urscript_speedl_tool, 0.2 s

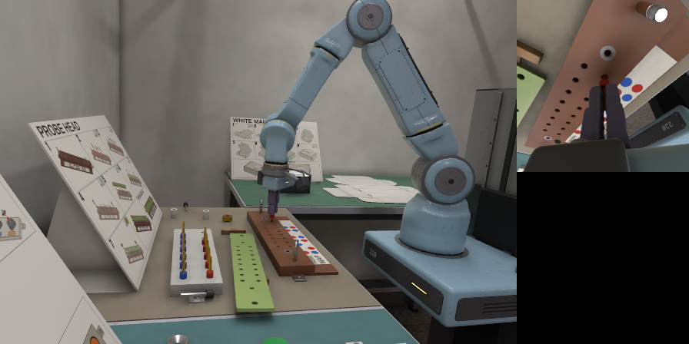R 53 248 871, 0 100 0, 54 0 84, 4. Base. Camera 306, 1 17 98, 100 -7 0

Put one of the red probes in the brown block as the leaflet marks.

speedl(in_tool([0.000, 0.001, 0.042, 0.00, 0.00, 0.00]), a=5)
rq_move(255)
set_base([0.000, 0.000, 0.00])
